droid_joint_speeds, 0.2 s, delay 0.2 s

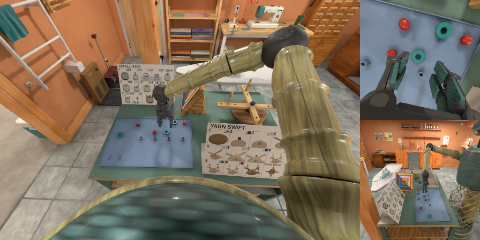R joints 105 10 57 103 100 59 -92, 646 122 909, 0 -1 -100, -4 -100 1, 54. Torso joints 720. Base. Head 3 50. Camera 127 4 1564, 64 4 -77, 6 -100 0

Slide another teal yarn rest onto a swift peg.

[-0.08, -0.04, -0.04, -0.05, -0.06, -0.04, 0.02, 0.52, 0.000, 0.000, 0.000, 0.00, 0.00, 0.00]
